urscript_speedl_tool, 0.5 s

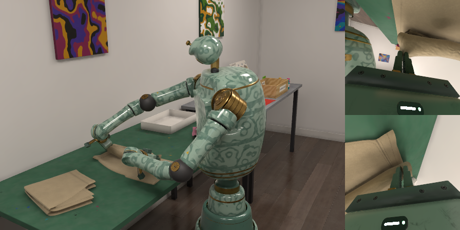R -406 693 1859, -9 65 76, -71 -57 41, 7. L -97 674 1598, 48 40 78, -85 1 52, 4. Base. Camera 764, -1 27 96, 100 3 0

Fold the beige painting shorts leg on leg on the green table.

speedl(in_tool([0.041, -0.019, -0.007, -0.04, 0.13, 0.03]), a=5) # right
rq_move(237) # right
speedl(in_tool([0.081, -0.007, -0.041, -0.02, 0.15, 0.00]), a=5) # left
rq_move(255) # left
set_base([0.000, 0.000, 0.000])
